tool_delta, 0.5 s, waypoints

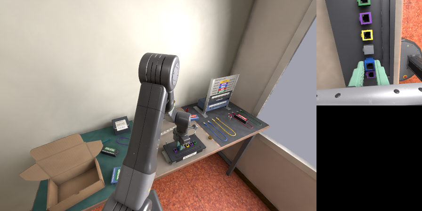R 133 668 508, -1 100 -1, 41 0 -91, 21. Base. Camera 731, 0 57 82, 100 0 0

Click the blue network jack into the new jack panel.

R500500505500501500479 B500500500
